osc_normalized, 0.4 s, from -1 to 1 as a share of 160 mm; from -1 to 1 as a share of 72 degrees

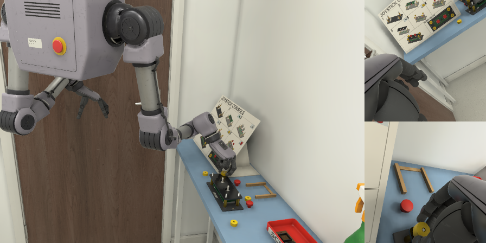R 410 -413 866, 0 0 -100, -13 -99 0, 19, tips 15 29 124, 22 63 126, 5 64 126, -12 43 56, -28 40 51. L 320 189 1019, 0 0 -100, -70 72 0, 96, tips 15 12 123, 26 -105 124, 5 -106 125, -16 -106 122, -40 -102 103. Base. Camera -721 -684 1484, 87 37 -34, 41 -91 6

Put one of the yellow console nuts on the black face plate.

[-0.005, 0.003, 0.000, 0.004, 0.002, 0.385, 0.51, 0.002, -0.025, 0.001, 0.001, 0.025, -0.003, 0.000, 0.031, 0.002, 0.000, 0.000, 0.000, 0.000, 0.000, 0.000, 0.000, 0.000, 0.000, 0.000, 0.000, 0.000, -1.00, 0.000, 0.000, 0.000, 0.000, 0.000, 0.000, 0.000, 0.000, 0.000, 0.000, 0.000, 0.000, 0.000, 0.000, 0.000, 0.000, 0.000, 0.000]
